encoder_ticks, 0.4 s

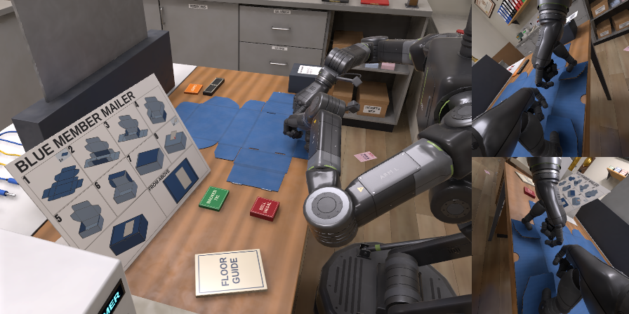R joints 66 55 -67 131 59 -60 24, 402 -96 14, 7 8 -99, 63 77 11, 31, tips 16 15 107, 16 78 107, 6 43 74, -10 40 66, -22 39 60. L joints 65 37 -67 128 49 -71 33, 401 12 11, 6 -8 -100, -63 77 -10, 32, tips 16 -14 107, 16 -78 107, 6 -43 74, -10 -40 66, -22 -39 60. Torso joints 222. Base. Camera 299 948 637, 25 -77 -59, -95 -31 0
2805,2669,1287,3540,2724,1370,2325,31,16,15,107,16,78,107,6,43,74,-10,40,66,-22,39,60,2791,2467,1285,3501,2608,1245,2426,32,16,-14,107,16,-78,107,6,-43,74,-10,-40,66,-22,-39,60,222,0,0,2048

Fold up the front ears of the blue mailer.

2875,2715,1329,3487,3033,1374,2006,30,16,16,107,16,79,107,6,43,74,-10,40,66,-22,39,60,2860,2527,1335,3473,2879,1295,2165,30,16,-15,107,16,-79,107,6,-43,74,-10,-40,66,-21,-39,60,222,0,0,2048
